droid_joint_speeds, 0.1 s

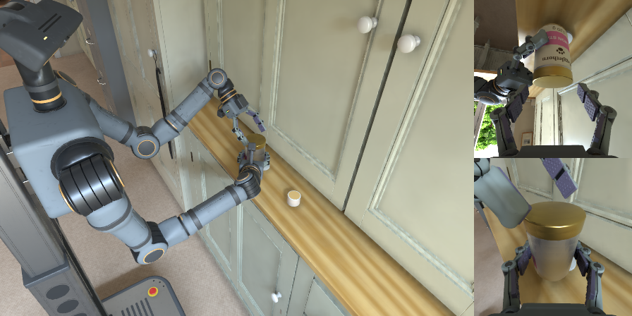R joints 9 -7 95 55 -58 117, 609 -13 67, 62 74 -26, 77 -64 0, 71. L joints 37 -13 88 30 -101 -52, 607 -9 151, 24 -66 -71, 94 34 0, 89. Torso joints 762. Camera 74 -764 838, 40 65 -65, 85 -52 0

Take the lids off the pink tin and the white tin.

[0.00, 0.00, 0.00, 0.00, 0.00, 0.00, 0.43, 0.00, 0.00, 0.00, 0.00, 0.00, 0.00, 0.16, 0.000]
